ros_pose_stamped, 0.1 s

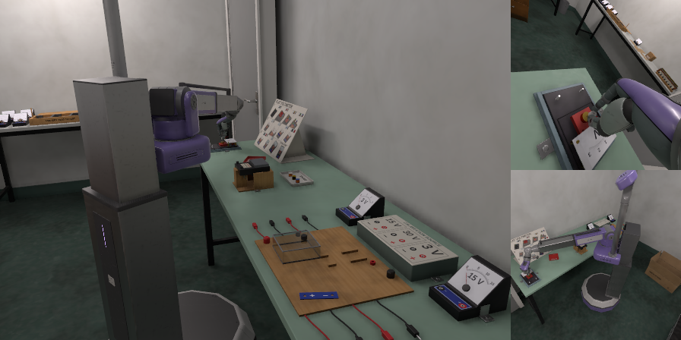R 705 502 71, 0 0 -100, -3 100 0, 0, tips 15 41 121, 16 64 122, 6 33 75, -8 29 68, -17 31 60. Base. Camera -777 -1274 606, 67 68 -31, 71 -71 -4
pose: {position: {x: 0.7047, y: 0.5020, z: 0.0708}, orientation: {x: 0.013, y: -1.000, z: -0.001, w: 0.002}}
gripper: {position: 0.0000}
thumb: {thumb_x: 0.0155, thumb_y: 0.0407, thumb_z: 0.1214}
index: {index_x: 0.0157, index_y: 0.0639, index_z: 0.1225}
middle: {middle_x: 0.0064, middle_y: 0.0332, middle_z: 0.0753}
ring: {ring_x: -0.0083, ring_y: 0.0290, ring_z: 0.0676}
little: {little_x: -0.0172, little_y: 0.0307, little_z: 0.0597}
base: {forward: 0.0000, left: 0.0000, turn_left: 0.000}

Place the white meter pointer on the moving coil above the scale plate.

pose: {position: {x: 0.7041, y: 0.5012, z: 0.0693}, orientation: {x: 0.004, y: -1.000, z: 0.000, w: 0.002}}
thumb: {thumb_x: 0.0159, thumb_y: 0.0469, thumb_z: 0.1192}
index: {index_x: 0.0164, index_y: 0.0586, index_z: 0.1216}
middle: {middle_x: 0.0064, middle_y: 0.0330, middle_z: 0.0753}
ring: {ring_x: -0.0085, ring_y: 0.0290, ring_z: 0.0660}
little: {little_x: -0.0162, little_y: 0.0310, little_z: 0.0610}
base: {forward: 0.0001, left: 0.0001, turn_left: 0.000}
